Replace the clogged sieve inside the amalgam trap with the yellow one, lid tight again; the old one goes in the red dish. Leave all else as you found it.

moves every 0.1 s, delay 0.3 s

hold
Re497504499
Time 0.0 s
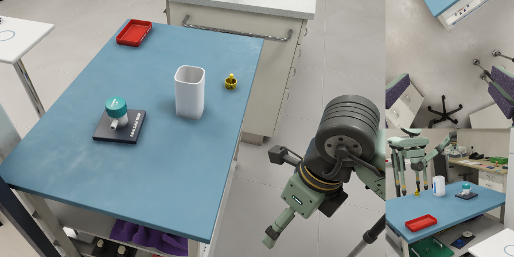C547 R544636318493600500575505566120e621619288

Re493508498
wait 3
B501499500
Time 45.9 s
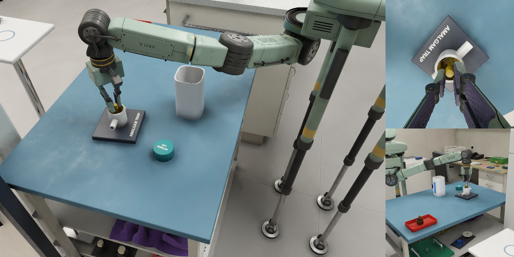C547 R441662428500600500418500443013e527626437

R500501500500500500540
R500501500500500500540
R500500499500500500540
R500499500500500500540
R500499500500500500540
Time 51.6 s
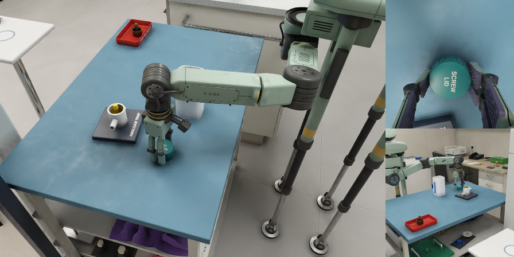C547 R478681399500600500460500408059e567632409

R494455504500498500500
R486452510500497499500
R478457517500497499500
R468470524500497500500
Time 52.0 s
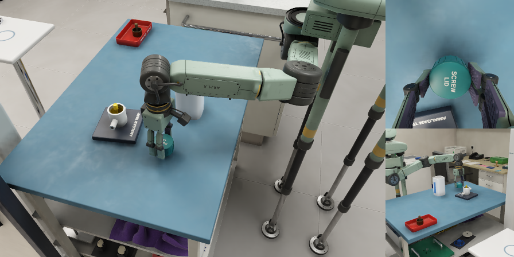C547 R478675399500600500460500408059e566628410

R461482529500496500500
R458493532499495500500
R457498533499496500500
R458500532500496501500
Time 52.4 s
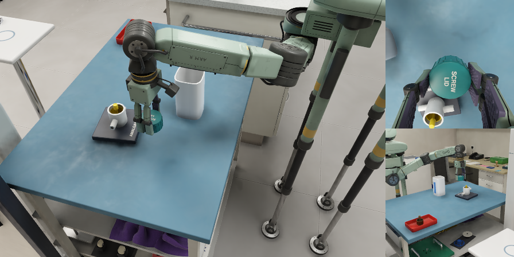C547 R469655406500600500465500406059e555620418

R460502529500496501500
R469503523499497501500
R480504515499497501500
R490503507
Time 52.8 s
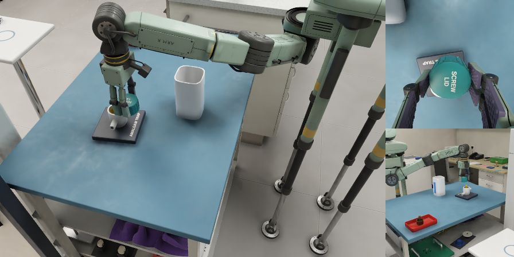C547 R451653420501600500471501404059e536619431

hold
hold
hold
hold
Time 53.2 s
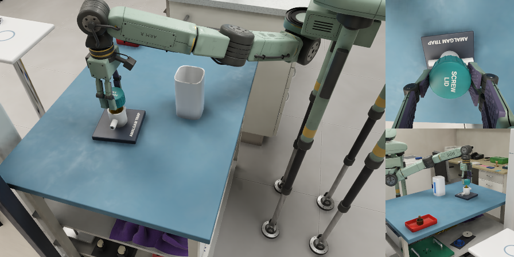C547 R442654427500600500475500403059e527621440

hold
R500508500
R500515500
R500515500500499500500
R500511500501498500500
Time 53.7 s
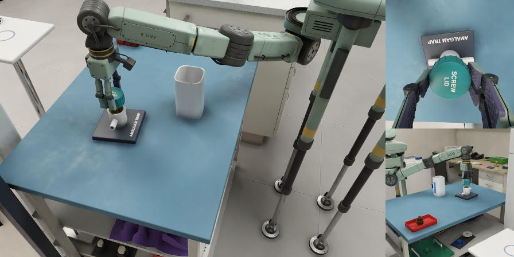C547 R442655427500600500475500403059e527621439

R500508500
R500507500
R500504500
R500502500
